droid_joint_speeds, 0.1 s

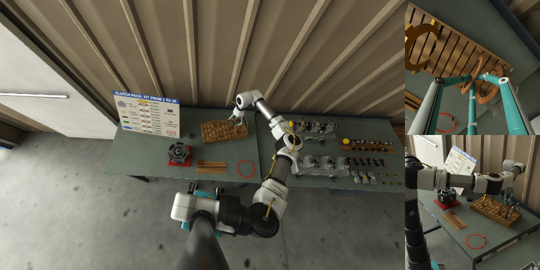R joints 81 28 -88 62 -97 84 -77, 649 -128 120, 0 0 -100, 36 -93 0, 4, tips 0 -8 200, 8 4 200, -8 4 200. Torso joints 469. Base. Camera 40 5 1122, 41 9 -91, 20 -98 0

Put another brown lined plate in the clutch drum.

[0.02, 0.01, 0.01, 0.02, 0.01, 0.02, 0.00, 1.00, 0.000, -0.030, 0.001, -0.016, -0.009, 0.001, 0.015, -0.008, 0.001, 0.000, 0.000, 0.000, 0.00]
